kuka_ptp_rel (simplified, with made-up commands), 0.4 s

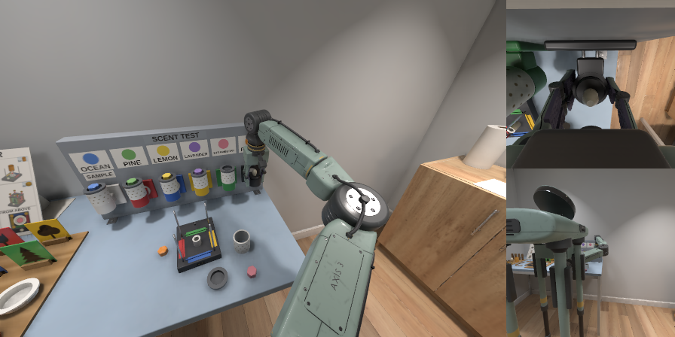R joints 62 103 -76 79 98 -99 21, 786 -211 112, 13 0 -99, -2 -100 0, 50. Torso joints 545. Base. Camera 241 -28 499, 82 -27 -51, -31 -95 0

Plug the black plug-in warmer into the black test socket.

PTP_REL {A1 -2.86, A2 0.66, A3 -1.52, A4 -4.64, A5 -0.36, A6 1.65, A7 -1.92}
GRIP(40.8)
SET_base({forward -0.5, left 0.2, turn_left -0.03})
